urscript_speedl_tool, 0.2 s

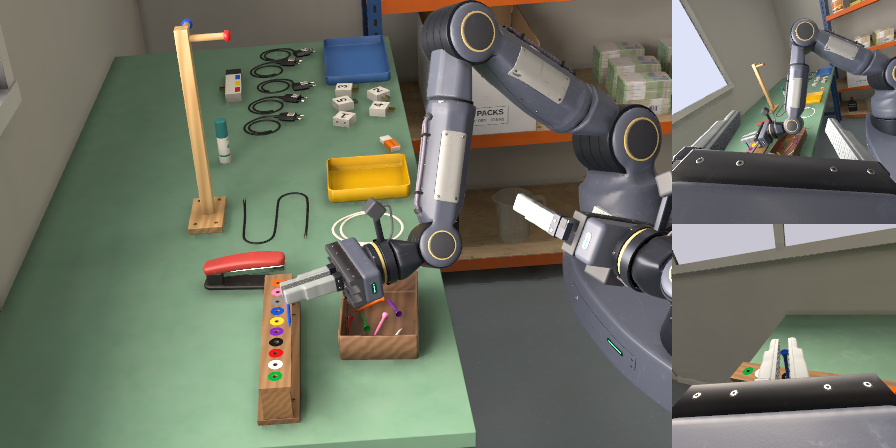R -118 794 1178, -94 9 -32, -32 2 95, 10. L 227 593 1015, -44 7 89, 83 41 38, 110. Camera 1789, -3 50 86, 100 7 0

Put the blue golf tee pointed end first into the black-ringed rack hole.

speedl(in_tool([-0.029, -0.014, 0.026, 0.00, 0.02, 0.01]), a=5) # right
rq_move(238) # right
speedl(in_tool([0.000, 0.000, 0.000, 0.00, 0.00, 0.00]), a=5) # left
rq_move(0) # left
